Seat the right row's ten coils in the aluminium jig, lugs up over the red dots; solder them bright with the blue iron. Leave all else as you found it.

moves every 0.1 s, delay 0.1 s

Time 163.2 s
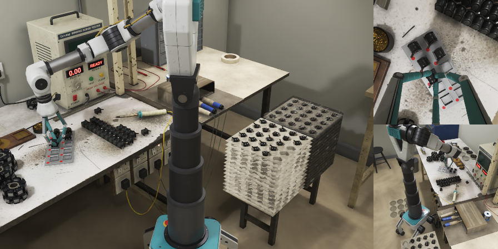C531 R360748640506600506565501424015t500481699i503502698m483510699e426651685

R502501500496500503500
R502501500
R502500499498500501500
R502500500499500501500t500507498i494496497m509493497
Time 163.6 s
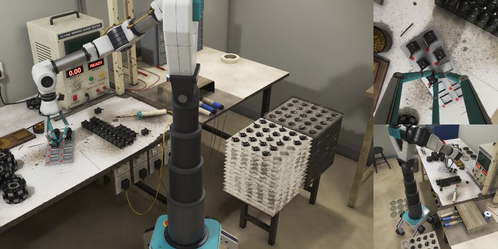C531 R360749640502600500565499424015t500481699i503502698m483510698e430652690

Rt500502499i498499499m503498499
R501500499t500499500i500501500m499500500
R501500499t500499500i501501500m499501500
Rt500498500i502501500m499501500
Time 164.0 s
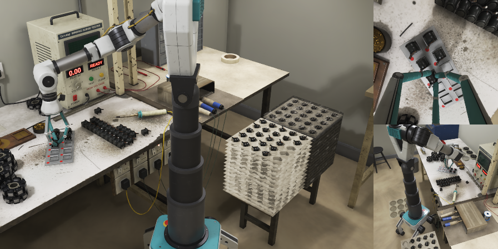C531 R360749640501600499565498424017t500480699i504502698m482510699e430653690

Rt500498500i502501500m498501500
Rt500495500i506504500m495502500
Rt500495500i512507500m495502500
Rt500498501i514508501m498501501
